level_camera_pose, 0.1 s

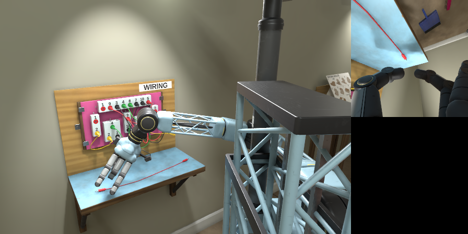R -270 506 873, -56 83 -5, 2 -5 -100, 22, tips 0 -24 158, 30 125 157, 0 21 160, -30 123 159. Base. Camera 1342, 0 29 96, 100 1 0
R433627468444583495502495400022t500500500i500500500m500500500r500500500 B500500500

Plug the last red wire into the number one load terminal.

R427635472444583493509498400021r500502498
